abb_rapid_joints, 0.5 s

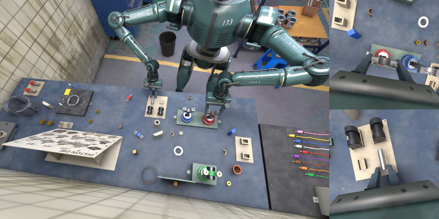R joints 85 62 -118 126 42 -53 68, 404 -228 845, 41 10 -91, 25 -97 0, 22. L joints 105 39 -114 121 73 -74 100, 436 152 958, 32 9 -94, 25 -97 0, 66. Torso joints 416. Base. Camera 814 56 1697, -37 -19 -91, -38 92 -4
T_ROB_R: MoveAbsJ [84.6,62.3,-118.4,126.0,41.5,-53.5,68.1], vmax, fine, tool0;
T_ROB_R: g_MoveTo 22.4;
T_ROB_L: MoveAbsJ [105.1,38.9,-114.2,120.9,73.0,-74.1,99.6], vmax, fine, tool0;
T_ROB_L: g_MoveTo 65.6;
Set_torso [415.9];
Set_base [0.0,0.0,0.0];

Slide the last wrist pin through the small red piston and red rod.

T_ROB_R: MoveAbsJ [85.9,62.9,-117.9,127.0,43.2,-54.5,67.3], vmax, fine, tool0;
T_ROB_R: g_MoveTo 0.0;
T_ROB_L: MoveAbsJ [105.0,39.0,-114.2,120.9,72.9,-74.1,99.6], vmax, fine, tool0;
T_ROB_L: g_MoveTo 85.6;
